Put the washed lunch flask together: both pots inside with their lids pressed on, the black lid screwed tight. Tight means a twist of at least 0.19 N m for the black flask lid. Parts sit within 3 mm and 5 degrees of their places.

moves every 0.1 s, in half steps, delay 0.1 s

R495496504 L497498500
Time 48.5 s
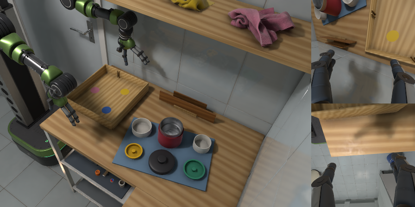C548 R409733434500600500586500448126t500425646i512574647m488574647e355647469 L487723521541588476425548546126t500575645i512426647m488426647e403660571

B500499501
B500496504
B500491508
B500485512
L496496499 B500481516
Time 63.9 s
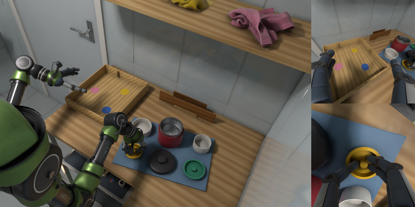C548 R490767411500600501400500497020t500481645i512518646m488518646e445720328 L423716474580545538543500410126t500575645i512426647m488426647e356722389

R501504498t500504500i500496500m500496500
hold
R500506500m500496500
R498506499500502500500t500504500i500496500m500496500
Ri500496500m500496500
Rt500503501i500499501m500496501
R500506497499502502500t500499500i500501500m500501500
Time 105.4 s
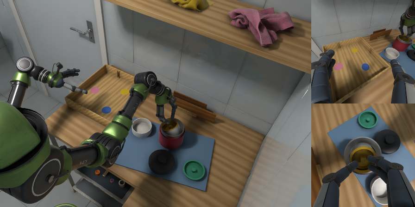C548 R530738437528588461426494433021t500480646i512518646m488518646e466701369 L423718474581545539543500410126t500575645i512426647m488426647e356724388

R508532489
R505528489498496503500
R504524491
R504518491
R503516492500498500500
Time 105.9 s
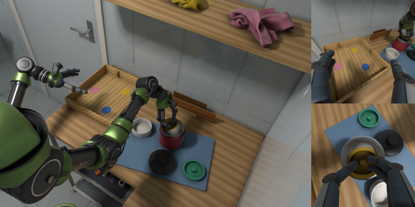C548 R532744435528587460428491431021t500480646i512518646m488518646e466702367 L423718474581545539543500410126t500575645i512426647m488426647e356724388

R503514492
R503512492
hold
hold
hold
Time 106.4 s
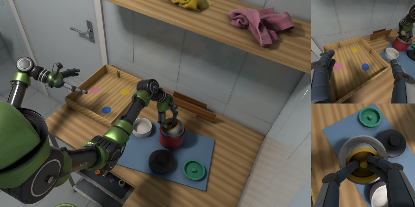C548 R532747434528587460429491430021t500480645i512518646m488517646e466703367 L423718474581545539543500410126t500575645i512426647m488426647e356724388

R501502496500498497500
R501504496498498496500t500504499i500498500m500498500
Rt500509497i500494498m500495498
Rt500513495i500491497m500491497
Rt500498501i500501501m500501501
R501500496m500503502
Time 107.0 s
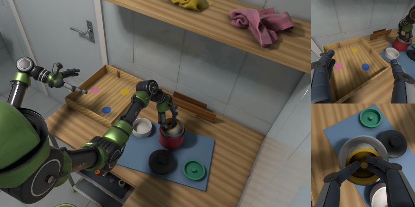C548 R533747434530586460429492430011t500487643i512513645m488515645e466703366 L423718474581545539543500410126t500575645i512426647m488426647e356724388

Rt500493503m500503502
R501500496t500493503m500503501
hold
Rt500493502
Rt500501501i500496500m500496500
Rt500504501i500495500m500495500
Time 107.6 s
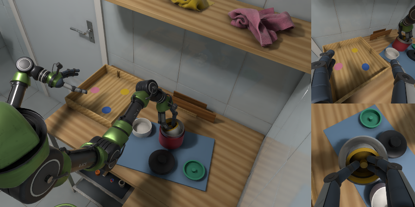C548 R532747434530586460429492430017t500483645i512517647m488516647e466703366 L423718474581545539543500410126t500575645i512426647m488426647e356724388

Rt500504500i500495500m500494500
Rt500506500i500494500m500499500
Rt500506500i500495500m500499499
R502504494t500501500i500494500
Rt500504498i500497499m500494498
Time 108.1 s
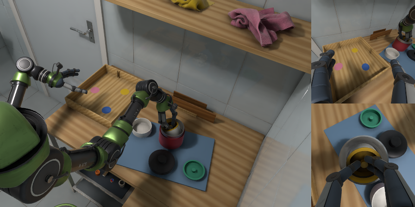C548 R533747434530586460429492430010t500486646i512511647m488515648e466703366 L423718474581545539543500410126t500575645i512426647m488426647e356724388

Rt500510495i500493496m500489496
Rt500517492i500489494m500485494
Rt500518491i500488494m500484494
Rt500517492
Ri500491496m500484494
hold
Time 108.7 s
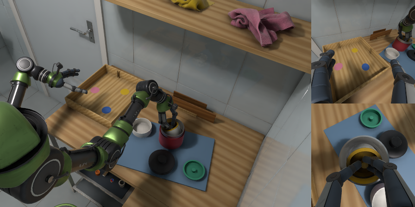C548 R533747434530586460429492430005t500489645i512507645m488514647e466703366 L423718474581545539543500410126t500575645i512426647m488426647e356724388

hold
R500498493502504501500t500518492i500490496m500483493
R501496491505506503500m500482493
R504492491509512504500
R505488489513516507500
R508486489519522508500
R508486489522526511500
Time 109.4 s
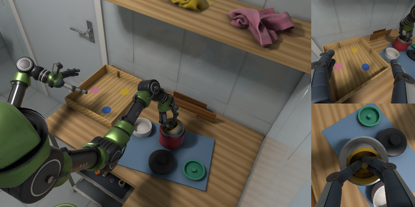C548 R533746434526589462425493434005t500489645i512506646m488514647e467703366 L423718474581545539543500410126t500575645i512426647m488426647e356724388

R508488489526530511500
R508488489530534514500
R507488487531536515500
R507490487531536515500
R507492487531536515500
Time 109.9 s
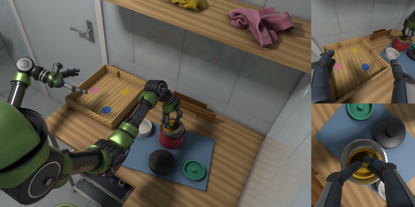C548 R535744432511596475413497450004t500489645i512507646m488515647e469704363 L423718474581545539543500410126t500575645i512426647m488426647e356724388

R505494489532536513500
R507494487530536514500m500481492
R504494488528532513500
R504496488523528512500
R501498491520524510500
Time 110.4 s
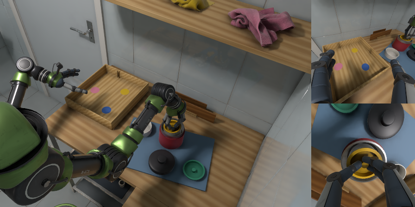C548 R536743431498600494404496471004t500489645i512507646m488515647e472706359 L423718474581545539543500410126t500575645i512426647m488426647e356724388

R500498493517518507500
R501498496511514505500
R501498496508508503500
hold
hold
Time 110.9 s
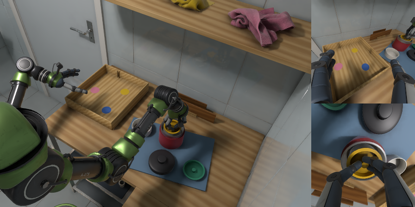C548 R536743430493600504402494481004t500489645i512507646m488515647e472707357 L423718474581545539543500410126t500575645i512426647m488426647e356724388

hold
R496506499500500497500
R493512503498500496500
R493522503
R494528501498500496500
R496532499t500517492m500480491
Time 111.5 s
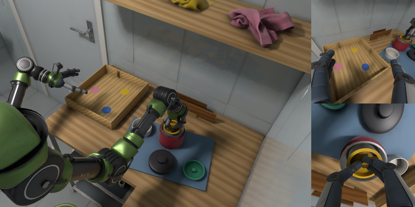C548 R535745430494600504402495481004t500489645i512507646m488515647e472707356 L423718474581545539543500410126t500575645i512426647m488426647e356724388

R498530499500500497500
R498526499
R500524497
R500520497
R500520497
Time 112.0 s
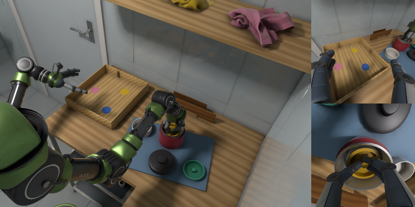C548 R535751430496600503402496481004t500489645i512506646m488514647e470708356 L423718474581545539543500410126t500575645i512426647m488426647e356724388

hold
hold
hold
hold
Rt500500499i500507500m500502499
